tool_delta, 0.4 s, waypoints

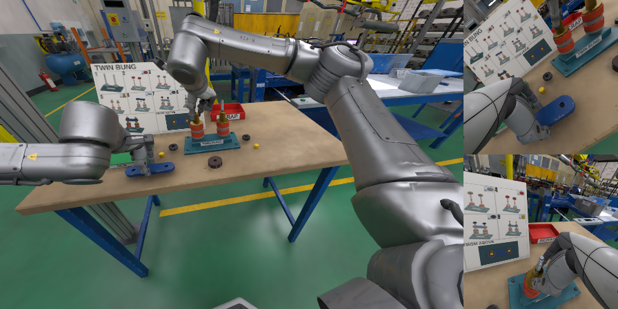R -126 238 527, -33 93 18, 47 0 88, 13, tips 15 28 134, 17 65 136, 7 49 68, -11 47 60. L -263 344 365, 1 100 0, 20 0 -98, 21, tips 14 -23 134, 17 -73 135, 7 -47 71, -11 -45 63. Base. Camera 371, 0 63 78, 100 0 0

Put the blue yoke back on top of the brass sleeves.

R500501483500500500513t498491500i499513500m500500505r500498504 L524485450500500499485t502480495i503520494m500500497r500498497 B500501500
